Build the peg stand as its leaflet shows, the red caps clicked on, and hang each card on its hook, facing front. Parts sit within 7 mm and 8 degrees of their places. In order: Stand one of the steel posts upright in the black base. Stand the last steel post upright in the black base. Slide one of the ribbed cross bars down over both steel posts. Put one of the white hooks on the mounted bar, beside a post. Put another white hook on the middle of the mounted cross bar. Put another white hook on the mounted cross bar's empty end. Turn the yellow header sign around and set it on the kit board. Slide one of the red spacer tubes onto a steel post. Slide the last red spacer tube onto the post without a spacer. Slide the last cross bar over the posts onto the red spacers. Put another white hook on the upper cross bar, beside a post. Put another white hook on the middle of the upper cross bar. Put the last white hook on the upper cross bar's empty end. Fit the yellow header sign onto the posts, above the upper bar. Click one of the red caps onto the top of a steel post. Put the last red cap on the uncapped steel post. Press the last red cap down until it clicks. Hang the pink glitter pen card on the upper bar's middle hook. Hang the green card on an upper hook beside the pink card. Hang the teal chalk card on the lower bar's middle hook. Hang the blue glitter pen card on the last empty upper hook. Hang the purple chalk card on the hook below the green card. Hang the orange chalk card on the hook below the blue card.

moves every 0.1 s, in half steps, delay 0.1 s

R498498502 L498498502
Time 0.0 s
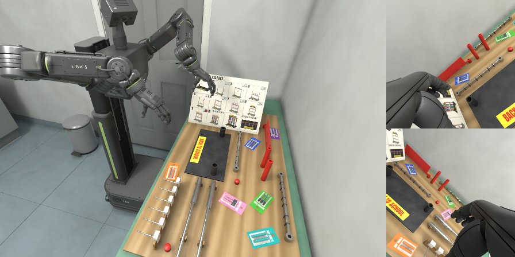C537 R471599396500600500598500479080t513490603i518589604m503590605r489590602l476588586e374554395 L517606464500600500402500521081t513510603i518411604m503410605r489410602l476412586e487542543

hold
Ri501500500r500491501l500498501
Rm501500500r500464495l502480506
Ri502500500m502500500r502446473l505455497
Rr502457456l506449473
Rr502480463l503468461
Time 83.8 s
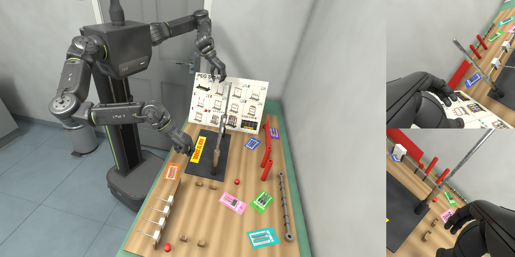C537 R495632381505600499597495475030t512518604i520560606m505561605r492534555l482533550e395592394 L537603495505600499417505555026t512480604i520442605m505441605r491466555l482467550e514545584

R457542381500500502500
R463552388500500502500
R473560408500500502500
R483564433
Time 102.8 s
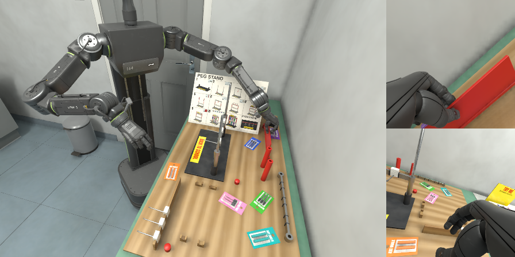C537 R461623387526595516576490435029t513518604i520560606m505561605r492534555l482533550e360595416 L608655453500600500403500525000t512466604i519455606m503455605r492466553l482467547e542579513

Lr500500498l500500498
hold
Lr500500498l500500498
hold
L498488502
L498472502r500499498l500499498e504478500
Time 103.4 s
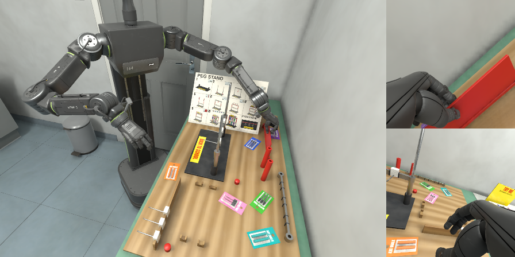C537 R461623387526595516576490435029t513518604i520560606m505561605r492534555l482533550e360595416 L608655453500600500403500525000t512466604i520455606m503455605r492466549l482466544e542579513

L494452502500506498500
L488436501500516496500
L482424497500528496500
L473418494500536494500m501513493r500499499
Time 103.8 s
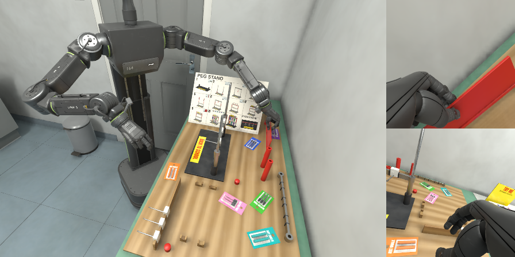C537 R461623387526595516576490435029t513518604i520560606m505561605r492534555l482533550e360595416 L607648453502600500405502530000t512466604i520455606m503455604r492466548l482465543e544573516

L465414491500540494500
L457414489501542492500
L449412488501544492500e510446549
L443412486504546494500
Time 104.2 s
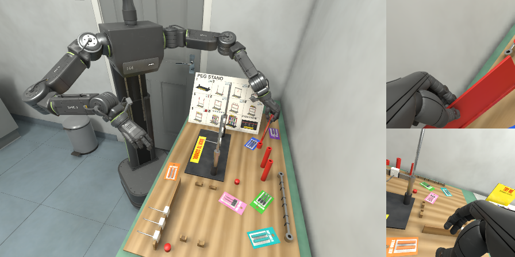C537 R461623387526595516576490435029t513518604i520560606m505561605r492534555l482533550e360595416 L601632451507600499416506554000t512466604i520455606m504455605r492465547l482465543e548561528

L437410485504548494500
L433412485504548494500
L431412485504548494500
L429414487506548496500
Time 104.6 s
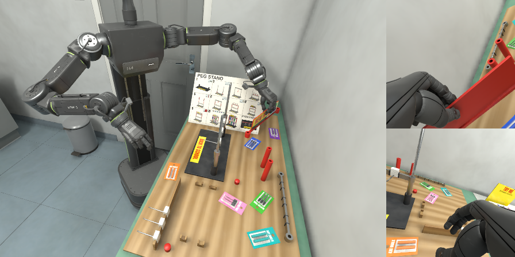C537 R461623387526595516576490435029t513518604i520560606m505561605r492534555l482533550e360595416 L592619448511599499432508573000t512466604i520455606m504455605r492465547l482465543e548556534

L427418490506550496500e496464526
L425420490506550496500
L423424490506550498500
L421426490508550497500
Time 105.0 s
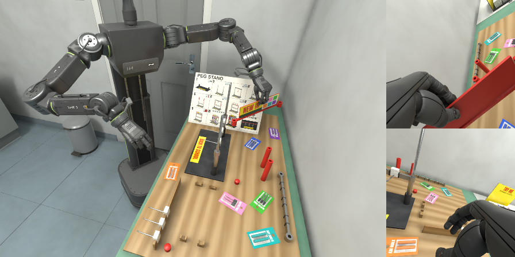C537 R461623387526595516576490435029t513518604i520560606m505561605r492534555l482533550e360595416 L579604446514599499458507591000t512466604i520455606m504455605r492465547l482465543e548549540

L421432492508550497500
L421436492508548499500
L421438494506548500500
L419442496508550501500
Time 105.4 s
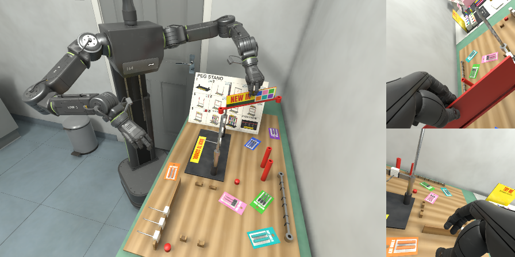C537 R461623387526595516576490435029t513518604i520560606m505561605r492534555l482533550e360595416 L566593444515599499485503599000t512466604i520455606m504455605r492465547l482465543e547545542

L422448498508550501500
L422452498508550501500e495482486
L422458498506548502500
L422462500506548504500
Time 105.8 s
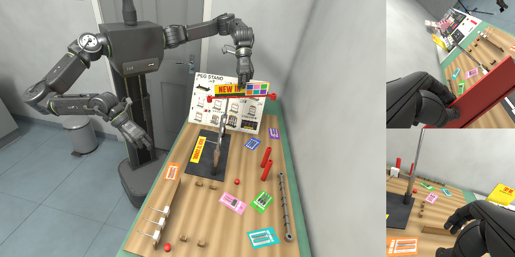C537 R461623387526595516576490435029t513518604i520560606m505561605r492534555l482533550e360595416 L554586444515599500511499599000t512466604i520455606m504455605r492465547l482465543e546544542

L422466500506550504500
L424472502506550506500
L426478504506550506500
L426486506506550506500
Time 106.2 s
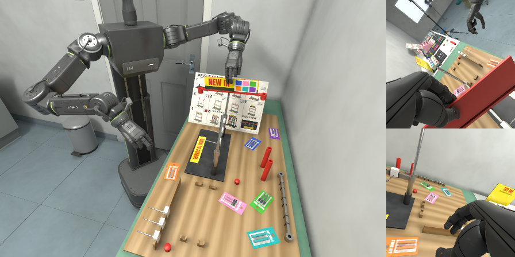C537 R461623387526595516576490435029t513518604i520560606m505561605r492534555l482533550e360595416 L541581444513599499538496592000t512466604i520455606m504455605r492465547l482465543e546542539

L426492506506550506500
L426498508506548506500e498500470
L428504507507548508500e498502470
L429510509505548508500e498504468
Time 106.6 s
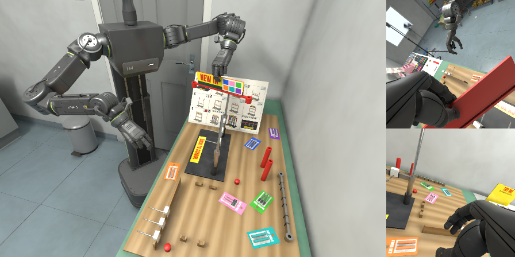C537 R461623387526595516576490435029t513518604i520560606m505561605r492534555l482533550e360595416 L528580445510600500565493575000t512466604i520455606m504455605r492465547l482465543e546542534

L431518511505550510500
L433528511505550508500
L437536513505548510500
L439546513503548510500t504472485m500514492r499499500
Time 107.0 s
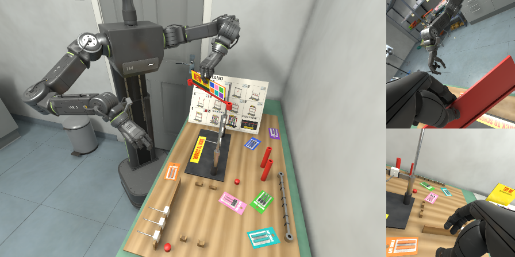C537 R461623387526595516576490435029t513518604i520560606m505561605r492534555l482533550e360595416 L516585446506600501584495553000t512466604i520455606m504455605r492465547l482465543e546545529

L439556515503548510500
L441566517501548508500e499534464
L443578516501548508500e497536460
L447590516501548508500
